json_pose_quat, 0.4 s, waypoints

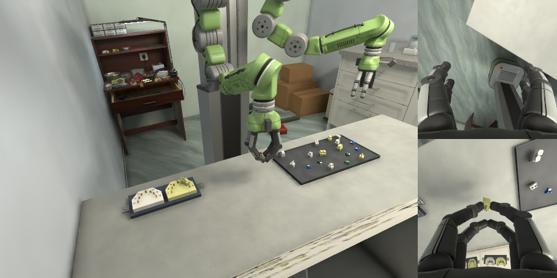R 442 -292 89, 9 -4 -100, 51 86 1, 7, tips 18 -12 146, 18 11 146, -18 6 143, -18 -6 143. L 400 381 121, 0 0 -100, 23 -97 0, 126, tips 18 74 147, 18 -74 147, -18 -74 147, -18 74 147. Base. Camera 843 -742 504, -73 47 -50, 57 81 -7
{"right": {"position": [0.442, -0.292, 0.089], "rotation": [0.047, 0.265, 0.963, -0.008], "gripper": 0.007, "thumb": [0.018, -0.012, 0.146], "index": [0.018, 0.011, 0.146], "middle": [-0.018, 0.006, 0.143], "ring": [-0.018, -0.006, 0.143]}, "left": {"position": [0.400, 0.381, 0.121], "rotation": [0.000, -0.993, -0.115, 0.000], "gripper": 0.126, "thumb": [0.018, 0.074, 0.147], "index": [0.018, -0.074, 0.147], "middle": [-0.018, -0.074, 0.147], "ring": [-0.018, 0.074, 0.147]}, "base": [0.000, 0.000, 0.000]}

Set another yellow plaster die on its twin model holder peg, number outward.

{"right": {"position": [0.401, -0.403, 0.090], "rotation": [0.048, 0.517, 0.854, -0.031], "gripper": 0.000, "thumb": [0.018, -0.001, 0.142], "index": [0.018, -0.003, 0.139], "middle": [-0.018, -0.002, 0.139], "ring": [-0.018, 0.003, 0.139]}, "left": {"position": [0.399, 0.380, 0.122], "rotation": [0.001, -0.993, -0.115, 0.000]}}
